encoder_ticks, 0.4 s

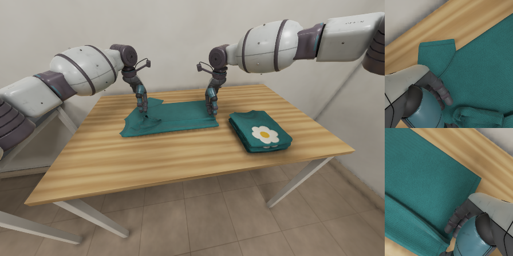R joints -34 142 60 85 107 -74 41, 789 -217 859, -59 0 -81, 81 -1 -59, 39, tips 21 28 153, 30 88 155, 6 88 155. L joints 121 26 -80 62 82 -96 35, 880 148 858, -60 1 -80, -80 0 60, 39, tips 21 -28 153, 30 -88 154, 6 -88 154. Torso joints 290. Base. Head -10 42. Camera 257 -14 1246, 73 -13 -67, -17 -98 0
1657,3660,2725,3011,3264,1207,2510,39,21,28,153,30,88,155,6,88,155,3427,2345,1141,2752,2985,959,2443,39,21,-28,153,30,-88,154,6,-88,154,290,0,0,2048,1934,2526

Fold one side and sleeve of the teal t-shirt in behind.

1687,3643,2717,3052,3181,1284,2558,40,21,28,153,30,88,155,6,89,155,3440,2379,1136,2825,2930,1045,2480,40,21,-28,153,30,-88,154,6,-89,154,290,0,0,2048,1934,2526
